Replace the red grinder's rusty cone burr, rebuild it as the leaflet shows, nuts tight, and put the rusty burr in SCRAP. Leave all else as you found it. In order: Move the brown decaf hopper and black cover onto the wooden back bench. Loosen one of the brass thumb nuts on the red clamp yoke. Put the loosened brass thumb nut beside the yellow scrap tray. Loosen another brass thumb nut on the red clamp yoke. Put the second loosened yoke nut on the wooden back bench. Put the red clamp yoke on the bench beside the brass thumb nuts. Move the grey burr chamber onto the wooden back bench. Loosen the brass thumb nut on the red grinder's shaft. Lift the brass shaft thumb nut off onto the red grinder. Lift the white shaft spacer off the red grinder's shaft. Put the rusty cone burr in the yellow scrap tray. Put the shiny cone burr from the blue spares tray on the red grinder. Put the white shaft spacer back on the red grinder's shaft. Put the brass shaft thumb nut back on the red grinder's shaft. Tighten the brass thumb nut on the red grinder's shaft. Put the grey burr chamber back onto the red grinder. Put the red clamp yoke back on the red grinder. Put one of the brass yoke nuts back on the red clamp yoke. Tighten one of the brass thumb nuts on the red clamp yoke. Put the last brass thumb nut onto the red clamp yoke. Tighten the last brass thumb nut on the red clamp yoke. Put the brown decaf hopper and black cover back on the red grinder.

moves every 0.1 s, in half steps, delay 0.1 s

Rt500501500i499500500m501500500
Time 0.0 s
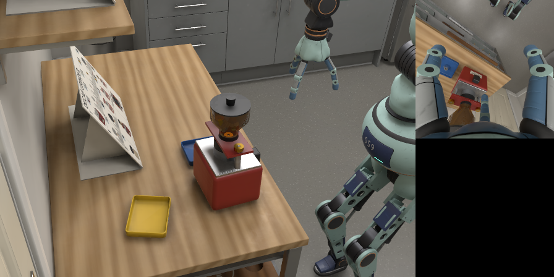C538 R575676548500600499539499408142t500418647i571541647m429541647e652578567

R494492494500518500500t500512500i490494500m510494500
R488478486500548500500
R478470478500572500500t500511500i491495500m509495500
R472468472500584500500t500504501i493496502m507496502
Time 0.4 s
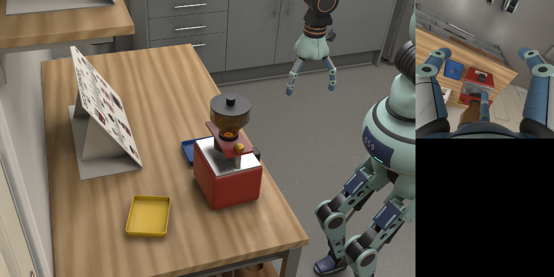C538 R573673546500600499516499401126t500429647i562535647m438535647e651578567

R470468468500590500500t500522502i470483501m530483501
R468468468500592500500t500498499i499500499m501500499
R468468466500592500500t500497499
R468468466500590502500t500490498
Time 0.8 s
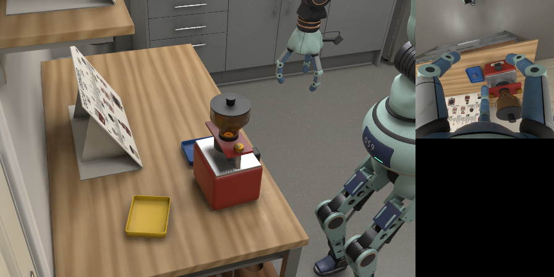C538 R567666539500600500451500413097t500439648i547527649m453527649e646579565

R470470468500586502500t500497499
R474474472498580500500
R482482482498556500500
R492492492500524500500i501500500m499500500
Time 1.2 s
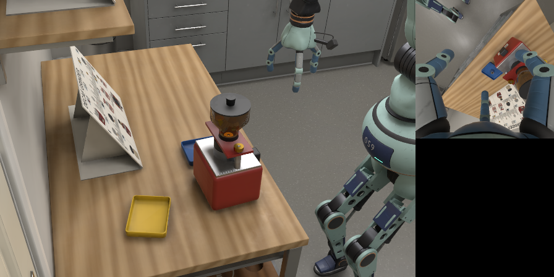C538 R560659532500600500410500457119t500432647i558534646m442534646e641580563

hold
hold
hold
B504500500
B515501500
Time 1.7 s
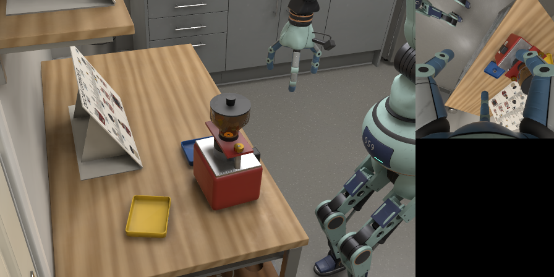C538 R560659532500600500408500462120t500432647i559534646m441534646e640581562

R496502498 B530502500
R490504494500500500500 B544503500
B554504500
B559504500
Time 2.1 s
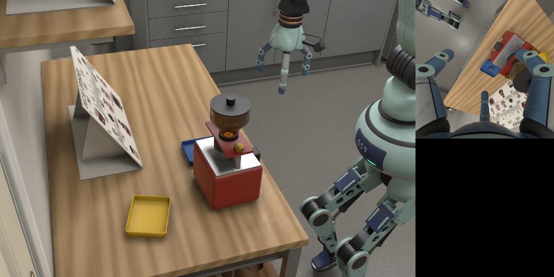C538 R550659527500600500408500462120t500432647i559534646m441534646e630581557

R500500500 B558504500
B553503499
B545503499
B534502500
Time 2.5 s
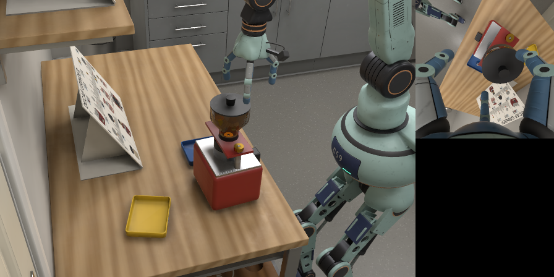C538 R527659516500600500408500462120t500432647i559534646m441534646e607581546

B519501500
hold
hold
hold
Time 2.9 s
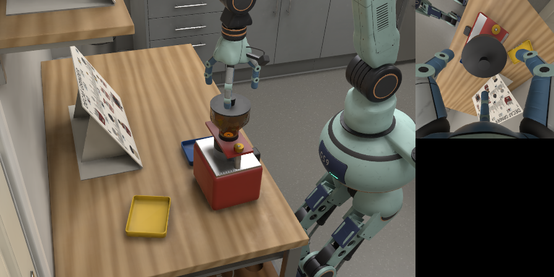C538 R518659511500600500408500462120t500432647i559534646m441534646e598581542

hold
hold
hold
hold
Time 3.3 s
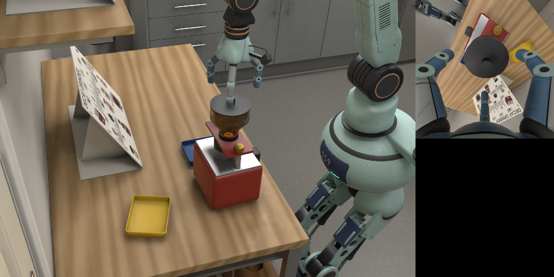C538 R519659512500600500408500462120t500432647i559534646m441534646e599581542

R498520498
R496544496
R496560496
R498564498
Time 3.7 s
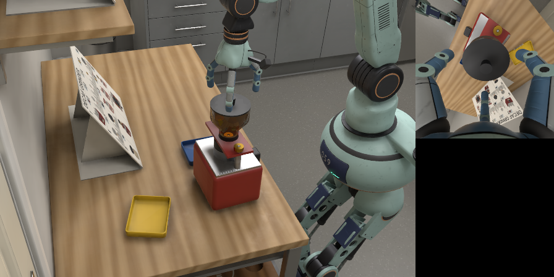C538 R518663511500600500408500462120t500432647i559534646m441534646e597581542

R500552500
R500534500
R500516500
hold
